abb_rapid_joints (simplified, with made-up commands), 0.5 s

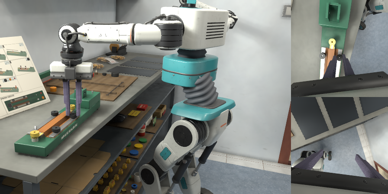R joints 106 80 -83 113 -78 110 -138, 360 -400 198, 0 0 -100, -13 -99 0, 128. L joints 87 133 -90 104 92 -87 -76, 102 644 64, 0 -1 -100, -73 -68 1, 22. Torso joints 323. Base. Camera -667 1231 428, 59 -75 -30, -77 -63 5
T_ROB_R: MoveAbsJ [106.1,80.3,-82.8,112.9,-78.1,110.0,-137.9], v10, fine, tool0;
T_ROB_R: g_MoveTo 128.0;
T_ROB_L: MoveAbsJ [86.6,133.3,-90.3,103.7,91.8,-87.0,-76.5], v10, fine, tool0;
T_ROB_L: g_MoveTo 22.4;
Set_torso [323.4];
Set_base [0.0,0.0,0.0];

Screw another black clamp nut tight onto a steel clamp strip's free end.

T_ROB_R: MoveAbsJ [105.6,80.5,-82.8,113.1,-78.4,109.6,-138.0], v10, fine, tool0;
T_ROB_L: MoveAbsJ [87.2,133.6,-90.9,104.0,91.3,-86.8,-105.8], v10, fine, tool0;
T_ROB_L: g_MoveTo 0.5;
Set_torso [325.9];
